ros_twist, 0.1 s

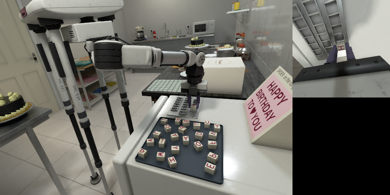R 657 186 36, -1 -1 -100, 93 36 -1, 25. Base. Camera 989 -406 409, -68 60 -42, 70 70 -12

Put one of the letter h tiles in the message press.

twist: {linear: {x: -0.006, y: 0.004, z: -0.016}, angular: {x: 0.00, y: 0.00, z: 0.00}}
gripper: {position: 0.019}
cmd_vel: {linear: {x: 0.000, y: 0.000}, angular: {z: 0.00}}
